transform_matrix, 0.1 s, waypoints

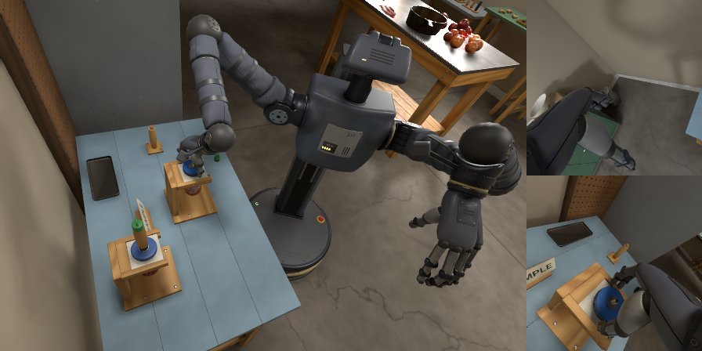R 321 -454 199, 0 1 -100, -61 -79 -1, 68, tips 15 5 124, 24 89 126, 6 88 125, -10 41 66, -22 39 59. L 594 85 450, 0 0 -100, -100 0 0, 96, tips 15 12 123, 21 -106 124, 4 -106 125, -13 -107 122, -28 -104 102. Base. Camera 905 -267 915, -65 4 -76, -16 97 19
right matrix: 0.791 -0.612 0.003 0.321 -0.612 -0.791 0.007 -0.454 -0.002 -0.007 -1.000 0.199; gripper: 0.068; thumb: 0.015 0.005 0.124; index: 0.024 0.089 0.126; middle: 0.006 0.088 0.125; ring: -0.010 0.041 0.066; little: -0.022 0.039 0.059
left matrix: 0.000 -1.000 -0.001 0.594 -1.000 0.000 0.001 0.085 -0.001 0.001 -1.000 0.450; gripper: 0.096; thumb: 0.015 0.012 0.123; index: 0.021 -0.106 0.124; middle: 0.004 -0.106 0.125; ring: -0.013 -0.107 0.122; little: -0.028 -0.104 0.102
base: 0.000 0.000 0.000

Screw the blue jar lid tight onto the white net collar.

right matrix: 0.988 0.155 0.001 0.323 0.155 -0.988 0.000 -0.454 0.001 0.000 -1.000 0.197; ring: -0.010 0.040 0.065; little: -0.021 0.039 0.058
left matrix: -0.001 -1.000 0.000 0.594 -1.000 0.001 0.000 0.085 0.000 0.000 -1.000 0.450
base: 0.000 0.000 0.001
